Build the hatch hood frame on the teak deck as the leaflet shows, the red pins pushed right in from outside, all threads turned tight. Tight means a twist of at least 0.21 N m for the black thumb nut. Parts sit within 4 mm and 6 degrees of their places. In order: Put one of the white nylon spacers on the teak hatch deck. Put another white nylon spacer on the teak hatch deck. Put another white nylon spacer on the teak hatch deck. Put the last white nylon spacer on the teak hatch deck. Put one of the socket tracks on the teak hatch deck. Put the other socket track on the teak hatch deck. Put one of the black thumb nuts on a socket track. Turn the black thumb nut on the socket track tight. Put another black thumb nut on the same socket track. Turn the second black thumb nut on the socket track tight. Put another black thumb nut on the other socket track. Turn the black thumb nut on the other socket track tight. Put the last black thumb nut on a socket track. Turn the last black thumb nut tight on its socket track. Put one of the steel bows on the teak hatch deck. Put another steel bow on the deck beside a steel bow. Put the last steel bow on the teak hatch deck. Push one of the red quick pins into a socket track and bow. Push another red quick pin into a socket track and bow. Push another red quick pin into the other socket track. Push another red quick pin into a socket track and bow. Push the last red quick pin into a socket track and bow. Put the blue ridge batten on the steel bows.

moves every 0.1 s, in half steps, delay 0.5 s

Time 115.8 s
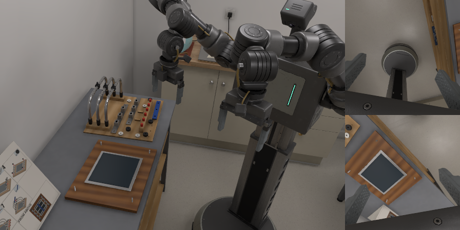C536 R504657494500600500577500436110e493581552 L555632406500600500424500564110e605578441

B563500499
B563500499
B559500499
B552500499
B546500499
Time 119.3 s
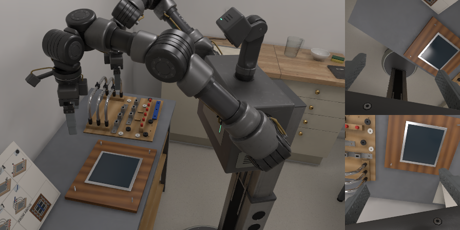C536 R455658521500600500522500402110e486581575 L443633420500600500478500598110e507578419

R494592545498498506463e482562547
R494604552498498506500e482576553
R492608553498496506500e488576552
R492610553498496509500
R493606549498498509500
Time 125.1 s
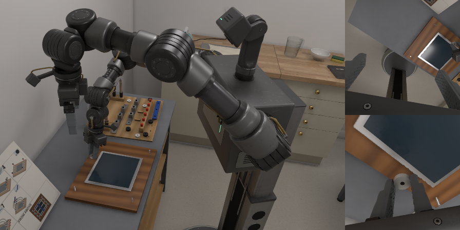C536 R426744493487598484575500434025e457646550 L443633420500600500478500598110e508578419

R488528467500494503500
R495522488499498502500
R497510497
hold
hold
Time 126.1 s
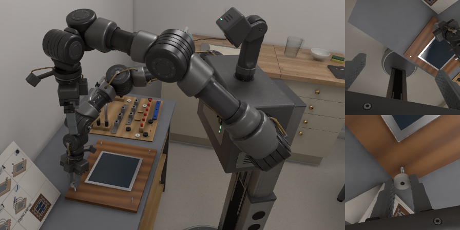C536 R417751463490598481588500453025e459654518 L443633421500600500478500598110e508578419

R501512498
R501510498
R500510500
R500510500
R500512500
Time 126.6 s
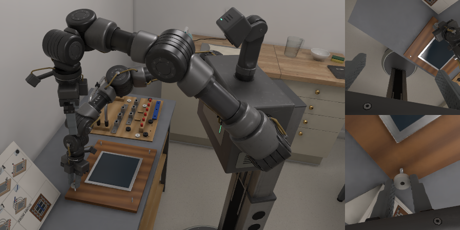C536 R417752463490598481588500453025e459655518 L443633420500600500478500598110e508578419

R500512500
R500512500
R500510500
R502510501
R502510501e500502490
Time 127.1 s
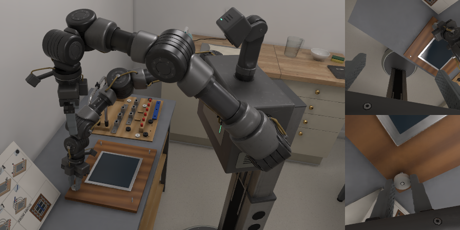C536 R417755463490598481588500453025e460657517 L443633420500600500478500598110e508578419

R500510500e502500491
R500504500500500500500
R500500500 L500500500
hold
hold
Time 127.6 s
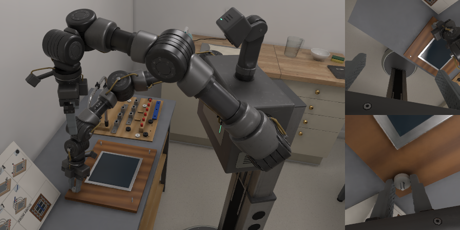C536 R417758463490598481588500453025e461659515 L443633420500600500478500598110e507578418

hold
hold
hold
R500500500500500500517
hold
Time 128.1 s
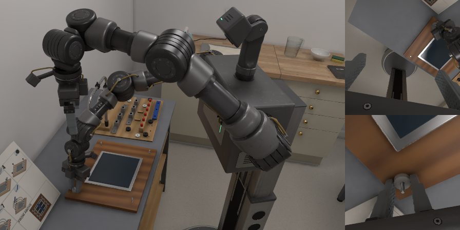C536 R417759463490598481588500453025e461659515 L443633420500600500478500598110e507578419

hold
hold
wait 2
R500498500
R500482500
R502464501
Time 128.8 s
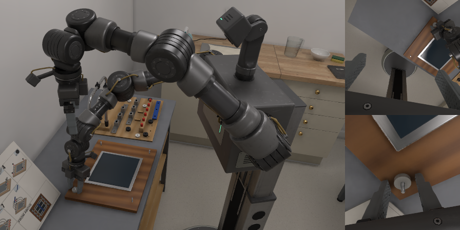C536 R417759463490598481588500453042e461659515 L443633420500600500478500598110e507578419

R505450509
R512444523501502498500
R524450546503504497500
R536464569504504498500
R548476589505506497500
R555486603507508495500e498474602
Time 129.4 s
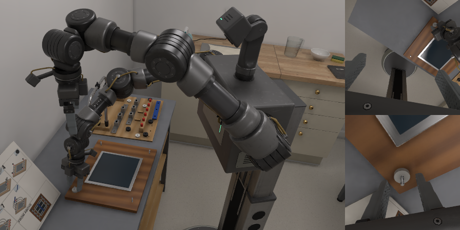C536 R417754463490598481588500453042e460656517 L443633420500600500478500598110e507578419

R559494608507508495500e504480602
R561498608505508497500e510486601
R563502609505508494500e517490602
R560502609505508494500e522492599
R559502608507508495500e527494595
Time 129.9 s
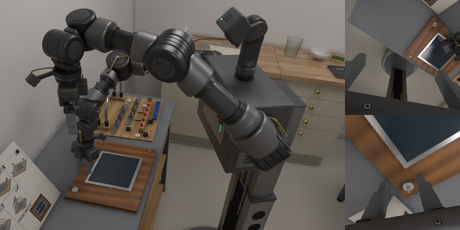C536 R428743483491599486586500449042e456645541 L443633421500600500478500598110e507578418

R559504608507508495500e531496588
R560504609507508495500e537496587
R560506607507508495500e543498590
R561508608505508494500e550498590
R560510607504508495500
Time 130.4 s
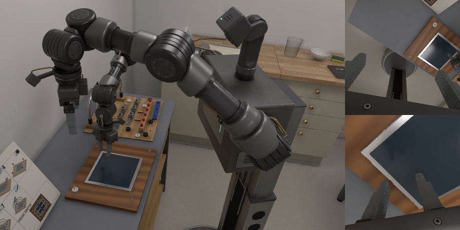C536 R442743509493599490582500443042e460643563 L443633420500600500478500598110e507578419

R558512605505508497500
R556516601507508495500
R549524588505506494500
R538530567503504497500e552520551
R524530543501504498500e535524529
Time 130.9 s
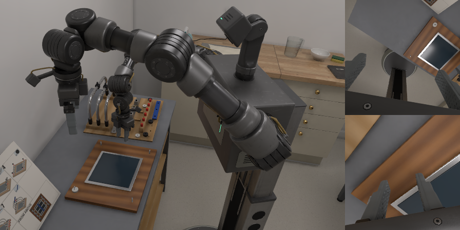C536 R460745540497600496577500436042e474642593 L443633420500600500478500598110e507578418

R512528523503502500500
R504518508
hold
R500500500
hold
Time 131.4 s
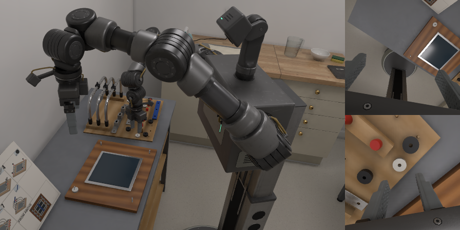C536 R472752561500600499574499432042e489646608 L443633421500600500478500598110e507578418

hold
R501508498
R501520498
R501526498
R500526500
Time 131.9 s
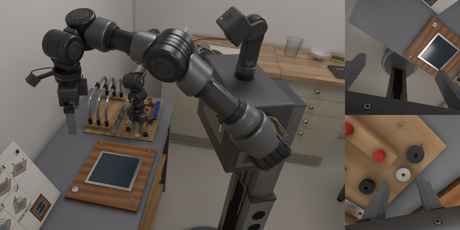C536 R472754562500600500574500432042e489647608 L443633420500600500478500598110e507578418

R501524498
R500520500
R500512500
hold
hold
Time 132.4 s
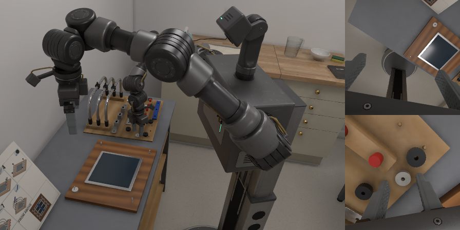C536 R473758562500600501573500432042e488649607 L443633420500600500478500598110e507578418

hold
R500500500500500500460
R500500500500500500460
R501500498500500500460
R501500498500500500464
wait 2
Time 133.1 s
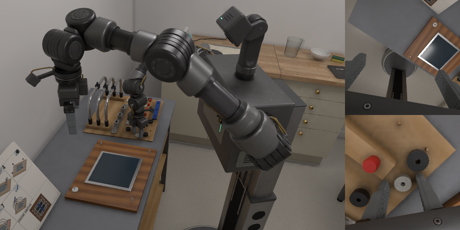C536 R473762562500600500574500432042e488652606 L443633420500600500478500598110e507578418

R500490500
R500472500
R500456490500498500500
R503446471500494500500
R504448441500488500500
R506458411501482498500e438482441
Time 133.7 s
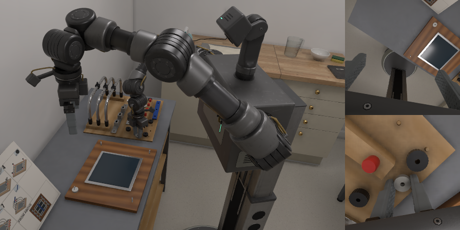C536 R473762562500600500574500432025e488652606 L443633420500600500478500598110e507578418

R507470389501478498500e419490410
R505478377501476498500e417500393
R506486373500474500500e422502381
R509490373498474499500e432502371
R509490373498474499500e443502368
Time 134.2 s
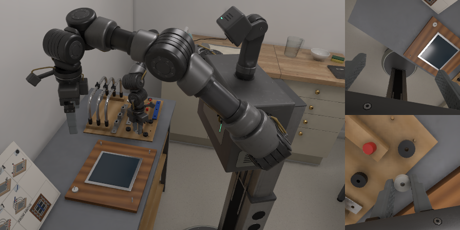C536 R473750553500600500578500437025e482647601 L443633421500600500478500598110e507578418

R511492374500474500500e454504364
R510494376500474500500e466502368
R506494373500474500500e477500367
R506496373500474500500e488500370
R509498373500472500500e499504369
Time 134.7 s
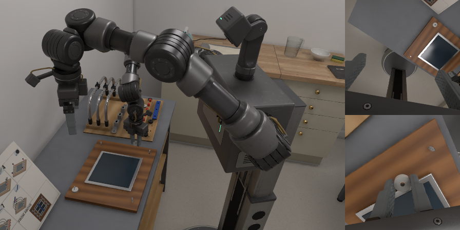C536 R475745520501600500590500456025e462647568 L443633420500600500478500598110e507578418

R509500373499474502500e507504379
R508504374499474502500e517508379
R506512386500476500500e521508396
R507518404498480499500e524510411
R505524429497486500500e522518435
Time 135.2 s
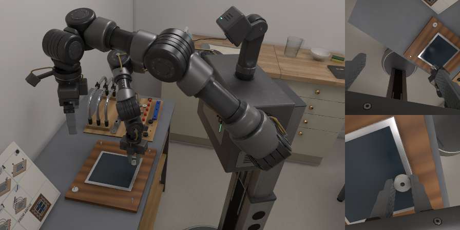C536 R476744490501600501597500477025e456647539 L443633420500600500478500598110e507578418

R503528459499492502500
R500524484499496502500
R500514497
hold
hold
